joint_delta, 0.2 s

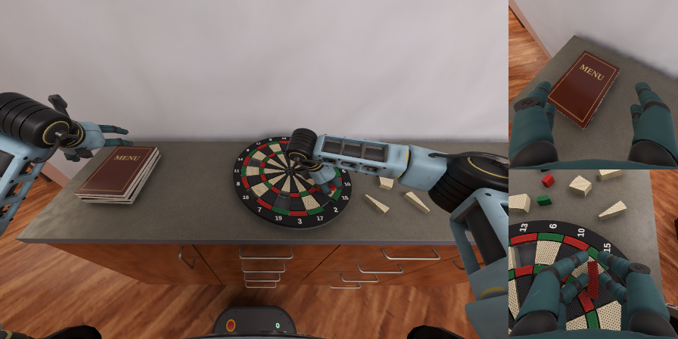R joints 86 37 -96 100 -116 115 54, 480 -256 77, 6 -63 -77, -99 -10 1, 11, tips 19 -14 131, 19 13 131, -19 14 131, -19 -14 131. L joints 24 62 0 122 -140 99 -41, 510 435 218, 61 35 -71, 50 -87 0, 112, tips 19 66 131, 19 -66 131, -19 -66 131, -19 66 131. Torso joints 742. Base. Head 0 47. Camera 133 1 522, 68 0 -73, 0 -100 0

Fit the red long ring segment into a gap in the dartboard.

R522524469561494476483499t500500499i500500500m500492497r500507497 L499500501501500500500500 B500500500
